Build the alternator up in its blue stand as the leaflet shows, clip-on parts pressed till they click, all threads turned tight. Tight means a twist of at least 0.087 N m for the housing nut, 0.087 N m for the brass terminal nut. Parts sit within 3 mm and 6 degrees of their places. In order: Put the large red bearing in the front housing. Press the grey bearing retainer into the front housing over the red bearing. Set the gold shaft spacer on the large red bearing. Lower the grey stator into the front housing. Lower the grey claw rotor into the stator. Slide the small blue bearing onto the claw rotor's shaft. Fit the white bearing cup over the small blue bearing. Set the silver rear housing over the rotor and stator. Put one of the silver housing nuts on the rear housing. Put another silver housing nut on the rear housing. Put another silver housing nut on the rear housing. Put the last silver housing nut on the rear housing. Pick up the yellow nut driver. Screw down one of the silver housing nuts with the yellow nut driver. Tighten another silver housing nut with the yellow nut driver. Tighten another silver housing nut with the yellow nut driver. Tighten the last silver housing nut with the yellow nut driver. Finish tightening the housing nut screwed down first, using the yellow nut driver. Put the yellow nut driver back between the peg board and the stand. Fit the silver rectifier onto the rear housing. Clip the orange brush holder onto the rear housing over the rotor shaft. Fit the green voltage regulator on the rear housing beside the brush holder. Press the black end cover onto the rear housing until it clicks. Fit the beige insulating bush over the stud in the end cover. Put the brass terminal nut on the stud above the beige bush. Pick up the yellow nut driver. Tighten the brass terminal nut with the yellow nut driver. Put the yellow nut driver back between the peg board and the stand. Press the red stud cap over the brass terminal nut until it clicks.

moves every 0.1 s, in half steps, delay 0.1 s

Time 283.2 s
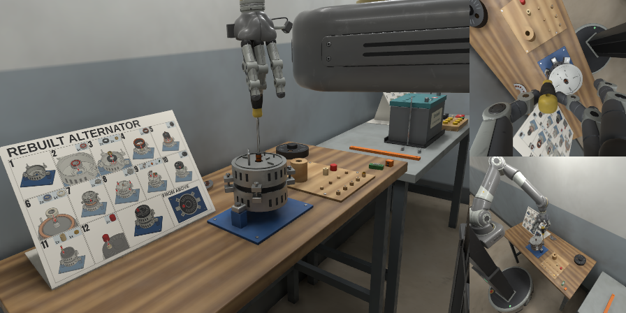C519 R512528475500600500519500402025t500475675i530595677m500523677r470595676e487403397

hold
R500498500
hold
Rt500524490m500464483
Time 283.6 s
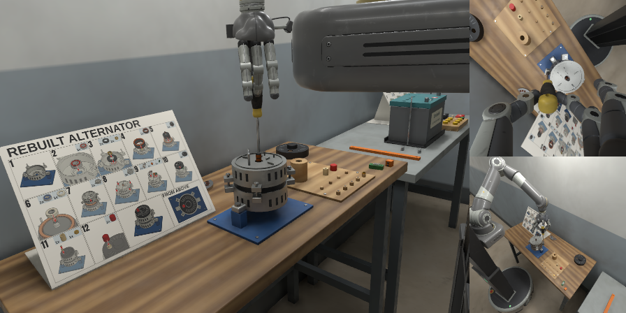C519 R512528475500600500508500400025t500475675i530595677m500523677r470595676e485406396

R500500500500498500500t500508497m500487496
Rt500499500m500501500
R501498502500496500500t500498500m500502500
R500498500500490500500t500497500m500503500
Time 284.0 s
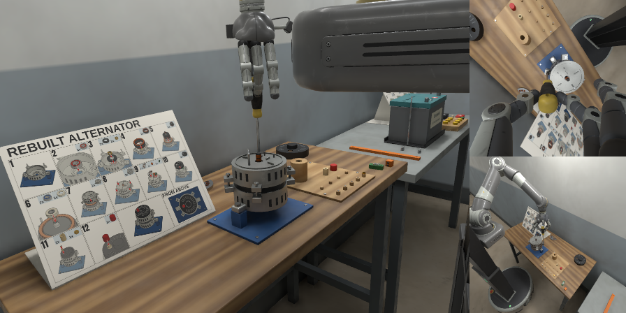C519 R512528475500600500509500400028t500473675i530595677m500525677r470595676e485406396

R500500500500466500500t500496500m500503500
R502500499500440500500t500494500i500515492m500505500r500514492
R502500499500418500500i500519489r500519489
R499500498500402500500i500519489r500520488
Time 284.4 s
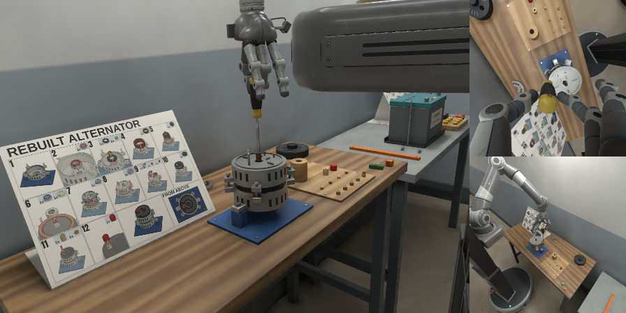C519 R512528475500600500551500414039t500468675i530605671m500530678r470605671e491400398

R500498500500396500500t500498501i500516489r500517488
R500498500500396500500i500512491r500512491
R500500500500396500500i500508493r500508493
R500500500498396501500
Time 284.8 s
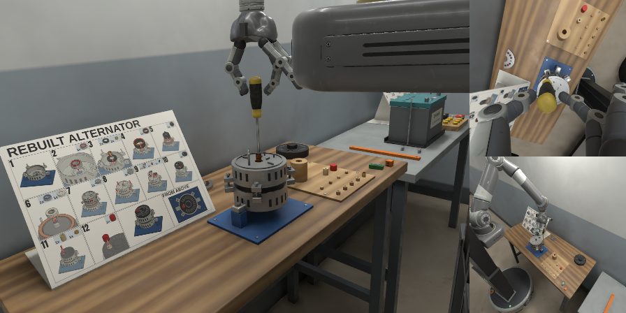C519 R512528475500600500598500478042t500466676i530622659m500531678r470622659e502392402

R500498500498396501500m500501501r500502498
R500498500501396502500i500504496
R499500498501396502500
R500500500500396500500
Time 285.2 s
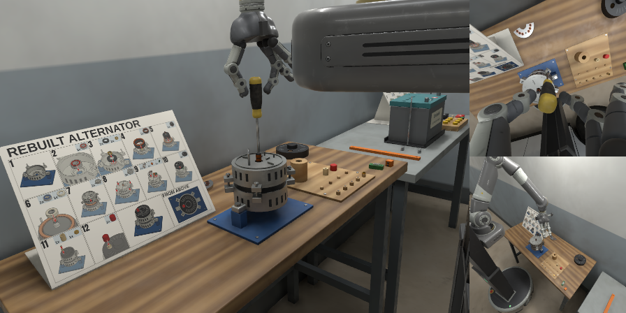C519 R512528475500600500588500548043t500466676i530621660m500532678r470625657e510388405

R500500500500396500500i500503497
R500500500500396500500
R502500499500396500500
R500498500498396501500
